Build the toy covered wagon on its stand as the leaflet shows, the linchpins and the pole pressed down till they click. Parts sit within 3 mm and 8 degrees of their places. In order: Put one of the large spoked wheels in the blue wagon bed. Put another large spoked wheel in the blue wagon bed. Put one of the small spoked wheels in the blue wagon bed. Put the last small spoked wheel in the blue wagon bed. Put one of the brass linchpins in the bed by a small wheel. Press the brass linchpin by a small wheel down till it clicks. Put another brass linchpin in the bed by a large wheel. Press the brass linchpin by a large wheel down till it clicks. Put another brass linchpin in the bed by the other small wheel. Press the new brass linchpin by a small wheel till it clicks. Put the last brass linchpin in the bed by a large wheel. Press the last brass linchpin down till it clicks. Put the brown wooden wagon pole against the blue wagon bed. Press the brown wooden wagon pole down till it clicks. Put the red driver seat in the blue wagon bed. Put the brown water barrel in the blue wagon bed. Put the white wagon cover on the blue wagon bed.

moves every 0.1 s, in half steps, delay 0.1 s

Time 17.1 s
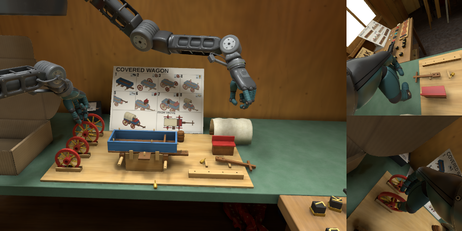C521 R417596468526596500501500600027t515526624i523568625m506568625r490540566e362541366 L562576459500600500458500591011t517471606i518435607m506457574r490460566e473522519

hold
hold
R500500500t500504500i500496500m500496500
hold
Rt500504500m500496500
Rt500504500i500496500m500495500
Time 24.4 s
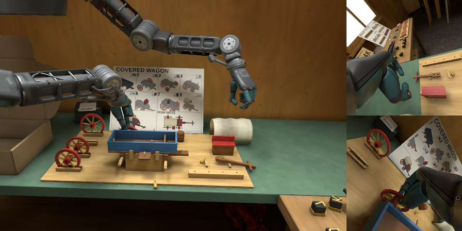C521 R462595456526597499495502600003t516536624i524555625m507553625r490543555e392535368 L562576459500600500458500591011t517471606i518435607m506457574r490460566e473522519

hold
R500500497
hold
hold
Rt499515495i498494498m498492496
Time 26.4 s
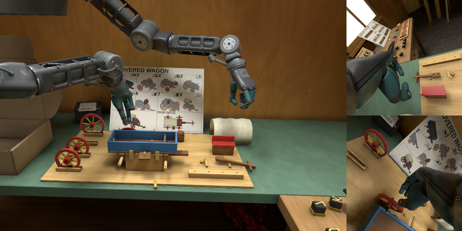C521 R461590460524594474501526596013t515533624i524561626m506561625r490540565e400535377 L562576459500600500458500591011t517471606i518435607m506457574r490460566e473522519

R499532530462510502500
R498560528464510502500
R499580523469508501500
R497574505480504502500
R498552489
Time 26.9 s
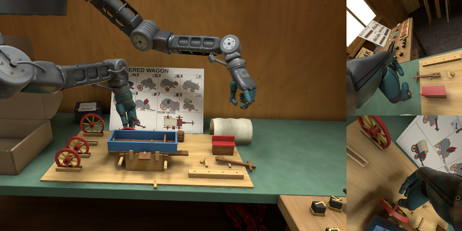C521 R461604465519583447507553585013t515533624i524561626m506561625r490540566e406536395 L562576459500600500458500591011t517471606i518435607m506457574r490460566e473522519

R500526476
R499510477
hold
R500500497
hold
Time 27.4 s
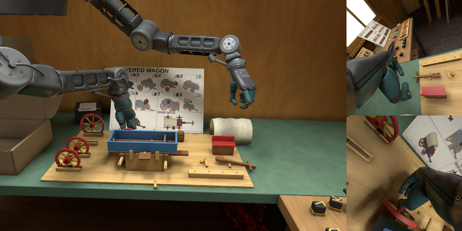C521 R461608461519582447507553585013t515533624i524561626m506561625r490540566e405536393 L562576459500600500458500591011t517471606i518435607m506457574r490460566e473522519

hold
R500492518 L498500483
R500480537t500494500i500506500m500505500 L495500467
R490454540504500499500t500492500i500508500m500507500 L494500454
R475434532510498499500 L496500456
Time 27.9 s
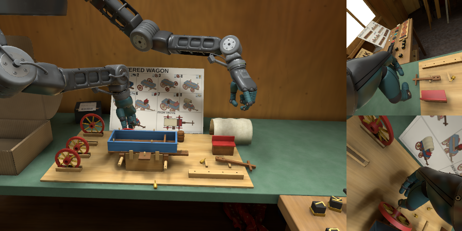C521 R460603467520583448507552585021t515529624i524565626m506565625r490540566e406536396 L562576454500600500458500591011t517471606i518435607m506457574r490460566e474522516

R451440529523496499500 L493500450
R431460531531496499500 L493500453
R419474532536496498500 L494500457497500500500
R420476533537494497500 L495498464
R421476535537494497500 L497500479
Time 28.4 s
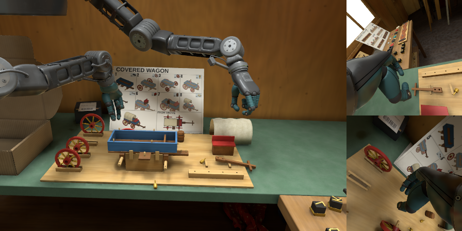C521 R443592475523593472504528596028t515525624i524568626m506568625r490540566e395540386 L560575442500600498458501591011t517471606i518435607m506457574r490460566e474520509

R420476533537494500500
R420476533537494500500
R421476532537494500500
R423480530536494498500
R432488528533494498500
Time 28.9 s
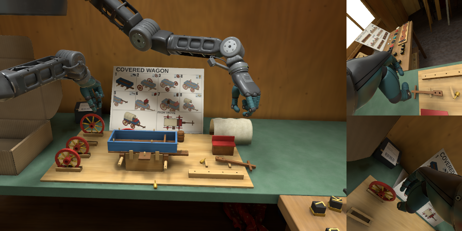C521 R423586485526597505500495600028t515525624i524569626m506568625r490540566e379543376 L560576441500600498458501591011t517471606i518435607m506457574r490460566e474520508

R453510520523496499500
R478530508
R496526501
R500510500
hold
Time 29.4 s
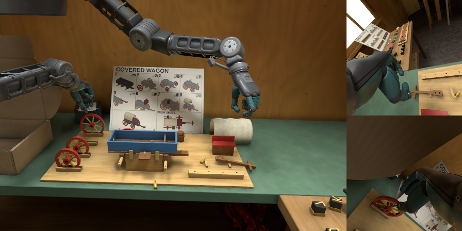C521 R417590488526595515498485599028t515525624i524569626m506568625r490540566e373543374 L560576441500600498458501591011t517471606i518435607m506457574r490460566e474520508

hold
R502516499500498500500
R503532497
R503538497500498500500
R500532500
R500518500
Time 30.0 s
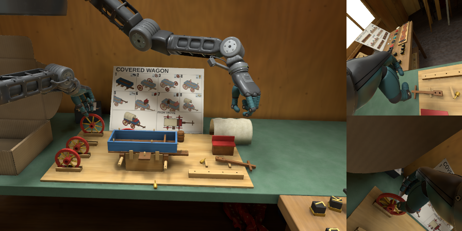C521 R418596488526595515497485599028t515525624i524569626m506568625r490540566e374543375 L560576441500600498458501591011t517471606i518435607m506457574r490460566e474520508

R500506500
hold
R500500500t500506500i499494500m500495500
hold
Ri500494500m500495500
Rt500504500i500494500m500495500
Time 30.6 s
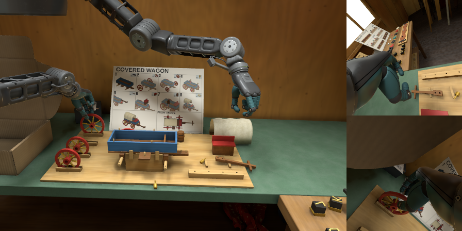C521 R417597488526595515497485599019t515530624i523564626m506564625r490540566e374543375 L560576441500600498458501591011t517471606i518435607m506457574r490460566e474520508

Rt500504500i500494500m500495500
Rt500504500i500494500m500495500
Rt500504500i500494500m500495500
Rt500504500i500494500m500495500
Rt500505500i500494500m500495500
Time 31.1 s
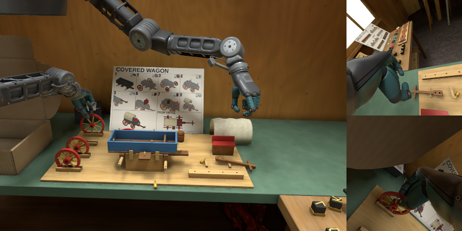C521 R417597488526595515497485599007t515535625i524556626m506557626r490540566e374543375 L560576441500600498458501591011t517471606i518435607m506457574r490460566e474520508

Rt499500500i500499499m500494500
Rt500508497i499494497m500497498r500500499
Rt501516494i497491496m499494496r500500497
Rt503524491i498491496m499493495
Rt503524491i498492496m499494496r500500497
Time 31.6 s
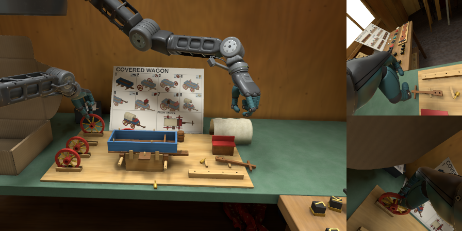C521 R417597488526595515497485599003t515534625i523552626m506553625r490540564e374543375 L560576441500600498458501591011t517471606i518435607m506457574r490460566e474520508

Ri498492496r500500497
Rt503522492i498492496
Ri498492496m500495497r500500497
R500498500
R500482500i497492496r500501497
R500462500
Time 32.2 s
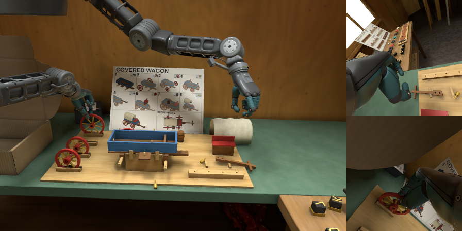C521 R417597488526595515497485599003t515534625i524551626m506553624r490540559e374543374 L560576441500600498458501591011t517471606i518435607m506457574r490460566e474520508

R502436499
R505420496t503523491i498492496r500501498
R508406491
R513400478t505522492i499493496m500493497r500501499
R524414455
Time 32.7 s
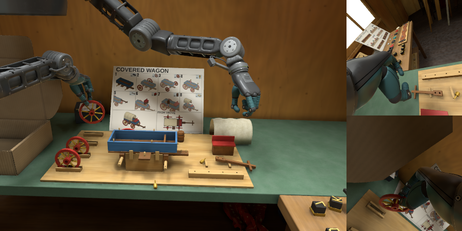C521 R418578486526595515497485599002t513535624i523551626m506555625r490542556e377542371 L560576441500600498458501591011t517471606i518435607m506457574r490460566e474520508

R537436430
R547462411
R552480404
R553494400
R553500400t506522492i498494497m499492496r500501499
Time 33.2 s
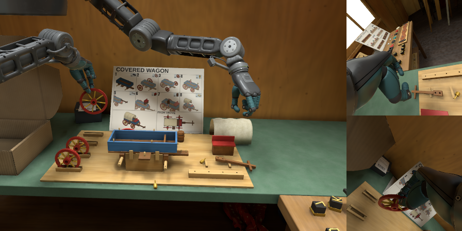C521 R429565466526595515496485599002t513535624i524550626m506555625r490542556e380530353 L560576441500600498458501591011t517471606i518435607m506457574r490460566e474520508

R552502399e487446434
R553502400e485448444
R553502400
R553502400
R552504399t507522491i498493496
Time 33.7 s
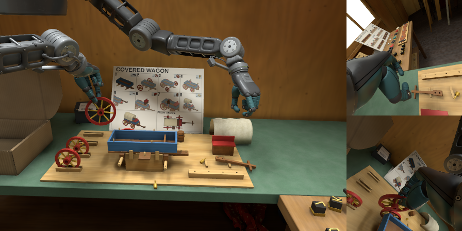C521 R442565440526595516496485599003t513535624i523550626m506555625r490543555e377517338 L560576441500600498458501591011t517471606i518435607m506457574r490460566e474520508

R552504399
R552508399500500503500
R550516403
R545536412
R538560424
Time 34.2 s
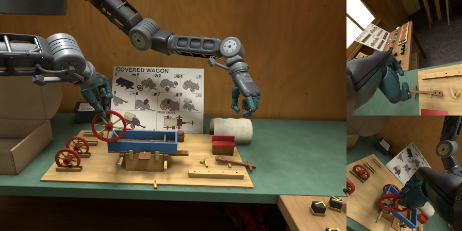C521 R456567415526595517496484599003t514535624i523551626m506554625r490543555e375510333 L560576441500600498458501591011t517471606i518435607m506457574r490460566e474520508

R523584450
R511598477
R500592497
R498576504502500499500
R500558506503500500500
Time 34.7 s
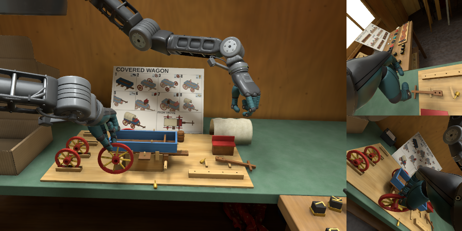C521 R460589406526595517496483598003t514535624i523551626m506554625r490543555e376518339 L560576442500600499458501591011t517471606i518435607m506457574r490460566e474520508

R500546506503500500500
R500524506
R498510501
R500500500
hold
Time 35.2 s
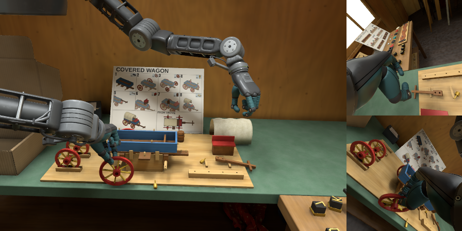C521 R460597407526595519496481598003t514535624i523551626m506554625r490543555e377521342 L560576441500600498458501591011t517471606i518435607m506457574r490460566e474520508

hold
hold
R503498503500506500500
R502496506500514500500
R501494510500516500500
R501494510500518500500
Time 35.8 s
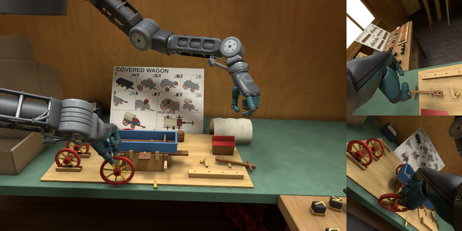C521 R461596408527595517502481598003t514535624i523551626m506554625r490543555e375521342 L560576441500600498458501591011t517471606i518435607m506457574r490460566e474520508

R501494510502516499500
R501494507502514499500
R501496504
R501498502
hold
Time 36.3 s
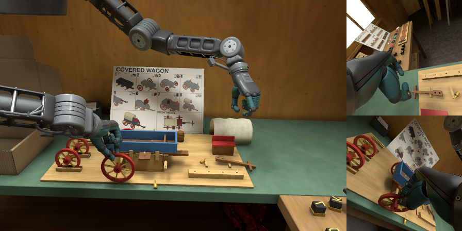C521 R461595409529595515513481597003t515535624i523551626m506554625r490543555e373521341 L560576441500600498458501591011t517471606i518435607m506457574r490460566e474520508

hold
Rt507523491i499493496m500493497
R500502503497500500500
R500502506e507496496
R501500507
R501500507
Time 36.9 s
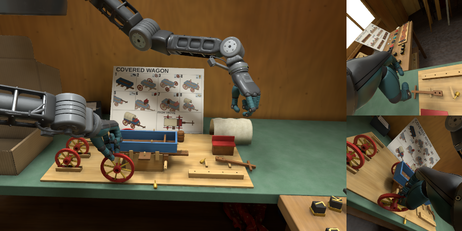C521 R461595410529595513513482598003t515535624i524550626m507554625r490543555e374520341 L560576441500600498458501591011t517471606i518435607m506457574r490460566e474520508

R498500510
R499500511
R499500511
R502500511
R501500513
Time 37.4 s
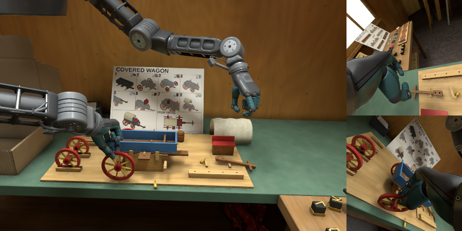C521 R461595413529595513513482598003t515535624i524550626m507554625r490543555e375521342 L560576441500600498458501591011t517471606i518435607m506457574r490460566e474520508

R501500513
R499500511
R501500510
R501500510
R499500511
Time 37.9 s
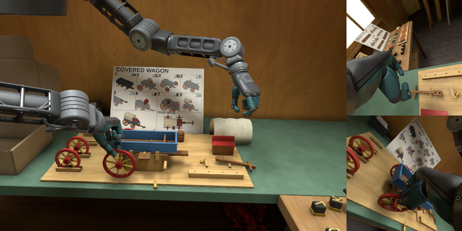C521 R461595416529595513513482598002t515535624i524550626m507554625r490543555e376522342 L560576441500600498458501591011t517471606i518435607m506457574r490460566e474520508

R501500513
R499500511
R499500508
hold
hold
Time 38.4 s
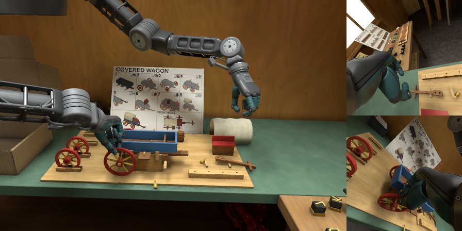C521 R461595418529595513513482598002t515535624i524550626m507554625r490543555e377522343 L560576441500600498458501591011t517471606i518435607m506457574r490460566e474520508

hold
Rt503512496i499497499m499496498
Rt500499500i500501500m500499500
Rt500498500i500502501m500502500
Rt500496500i500504501m500505500
Rt500496500i500512501m500507500r500499503
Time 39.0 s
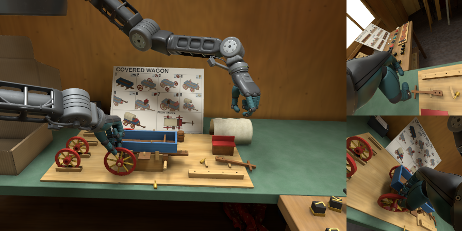C521 R461595418529595513513482598007t515531625i524552626m507555625r490543555e377522343 L560576441500600498458501591011t517471606i518435607m506457574r490460566e474520508

Ri500513500m500508501r500499505
Rt500501500i499511498m500507501r500499505
Rt500504500i500503499m499506501r500499505
R501490502m499506502r500499505
R501472502i500499500m499505501r500499505
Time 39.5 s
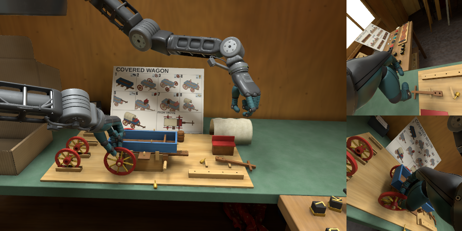C521 R461594418529595513513482598015t515532625i524562626m506562625r490541563e376522343 L560576441500600498458501591011t517471606i518435607m506457574r490460566e474520508

R503466492505504503500m500502501r500499503
R506476473515508505500i500499500m501497500r500499502
R505492463524512509500
R506502458528514510500
R506524458530516510500
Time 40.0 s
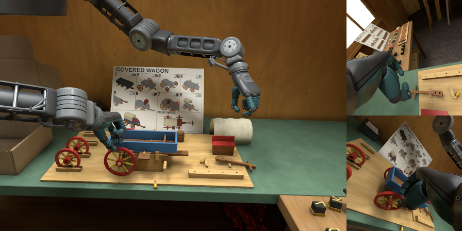C521 R462589412525593525521469593013t515533625i524561626m507562626r490540566e372521341 L560576441500600498458501591011t517471606i518435607m506457574r490460566e474520508

R505556461528514507500
R503574476521510506500
R500568497513506502500
R502546511
R500522518
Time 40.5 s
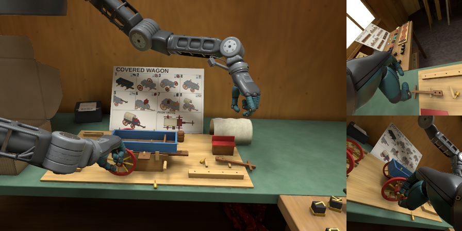C521 R463603408524589539530455584013t515533625i524561626m507561626r490540566e371530350 L560576441500600498458501591011t517471606i518435607m506457574r490460566e474520508

R500504518e507500502
R499500520
R500502518
Ri501506502
Ri501508502m500501500
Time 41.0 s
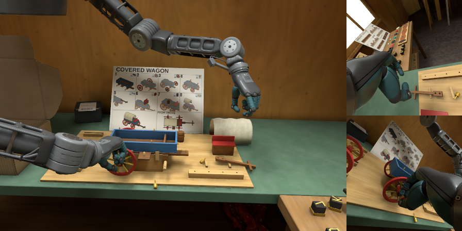C521 R464604410524589538530455584009t515533625i523555624m506559625r490540566e372530351 L560576441500600498458501591011t517471606i518435607m506457574r490460566e474520508

hold
Ri502510503m500502500
R498504513501498502500i502511503
R499504514503498500500i502512503m500503500
R499504514506496500500
R500504506506496498500i501506501m500501500
R500504506506496498500m500499500
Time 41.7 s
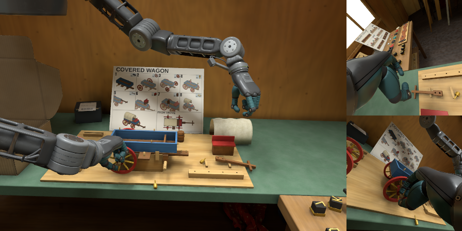C521 R463604412524588542529453583014t515533625i524562625m506562625r490540566e372531352 L560576441500600498458501591011t517471606i518435607m506457574r490460566e474520508

R499504508506496500500
R499504508506496500500
R499504508507496499500
R498504510507496499500i501506502
R501504510507496499500
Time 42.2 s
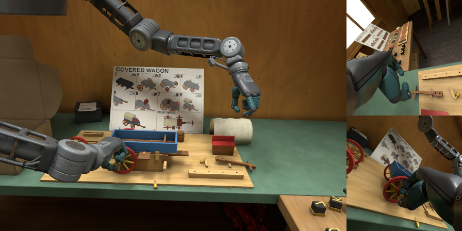C521 R464604412524585547526448581013t515533625i523561625m506561625r490540566e374533354 L560576441500600498458501591011t517471606i518435607m506457574r490460566e474520508

R499504511506496500500
R499504511506496500500i502507502
R499504511506496498500
R498506510506496498500i502509503
R498506510506496500500i502510503
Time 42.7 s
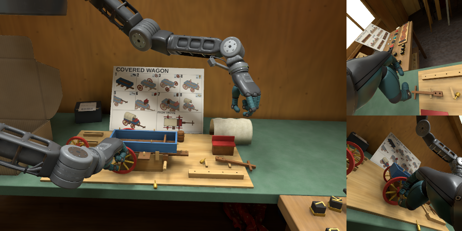C521 R464604412524582553522443579012t515533625i523558625m506561625r490540566e375534357 L560576441500600498458501591011t517471606i518435607m506457574r490460566e474520508

hold
R498504513i502511502
hold
Ri503511502
R498500501i503512502
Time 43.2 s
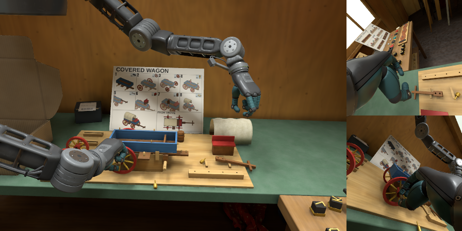C521 R464604412523581554522441578012t515533625i523559625m506561625r490540566e376534357 L560576441500600498458501591011t517471606i518435607m506457574r490460566e474520508

R498492483
R492472475497498500500t500492500i502520501m500508500
R481442482493498498500i501516500e466468450
R456438501486494496500i498501499
R426456525478490496500i498493499
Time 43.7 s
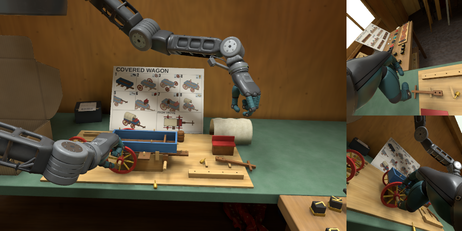C521 R459595409522583550519445582032t515526625i526578626m506568625r490540566e370529348 L560575441500600498458501591011t517471606i518435607m506457574r490460566e474520508

R405476541472488493500i498490499
R399480546471486491500
R399480543471486491500e457452458
R401482545471486491500
R402484543472486490500
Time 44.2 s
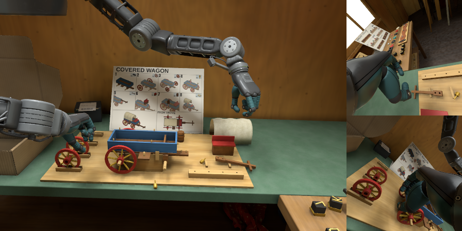C521 R434590420524593529506469595029t515525625i524568625m506569625r490540566e356517337 L560576441500600498458501591011t517471606i518435607m506457574r490460566e474520508

R405486543474486488500
R427500535481488490500
R459522520490494495500
R487530506496498498500
hold
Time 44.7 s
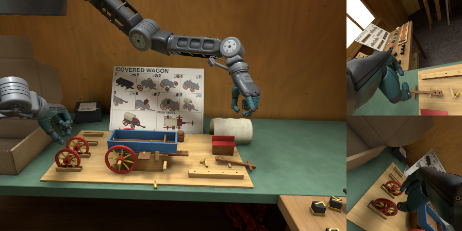C521 R418593426528595517497483599029t515525625i524568625m506569625r490540566e351515336 L560576441500600498458501591011t517471606i518435607m506457574r490460566e474520508

hold
hold
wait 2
R498518494498498501500
R498534489497498503500
R498542491
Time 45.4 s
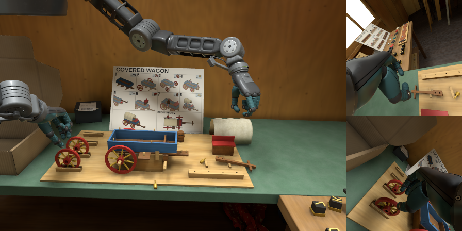C521 R418596425527595516496484599029t515525625i524568625m506569625r490540566e351516337 L560576441500600498458501591011t517471606i518435607m506457574r490460566e474520508

R499536496
R497522500
R500508500
hold
Rt500505500i500495500m500496500
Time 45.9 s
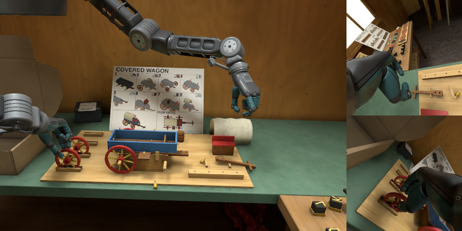C521 R418602424527595516496485599029t515525625i524568625m506569625r490540566e352518338 L560576441500600498458501591011t517471606i518435607m506457574r490460566e474520508

hold
Rt500505500i500495500m500496500
Rt500505500i500495500m500495500
Rt500505500i500495500
Rt500505500i500495500m500495500
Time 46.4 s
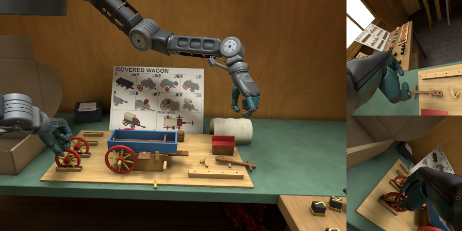C521 R418602424527595516496485599014t515532625i524561626m506562625r490540566e352518338 L560576441500600498458501591011t517471606i518435607m506457574r490460566e474520508

Rt500505500i500494500m500495500
Rt500505500i500495500m500495500
Rt500505500i500494500m500495500
Rt500500499i500499499m500495500
Rt500505498i499496498m500499499
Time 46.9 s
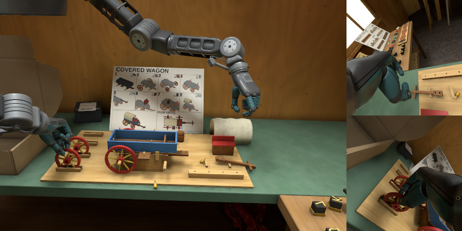C521 R418602424527595516496485599005t515535625i524555626m506556626r490540566e352518338 L560576441500600498458501591011t517471606i518435607m506457574r490460566e474520508

Rt501514495i498494497m500496497r500501498
Rt502522492i498491497m499494496r500500497
Rt503522492i498490497m499492496
Ri498489496r500500497
Rr500500497
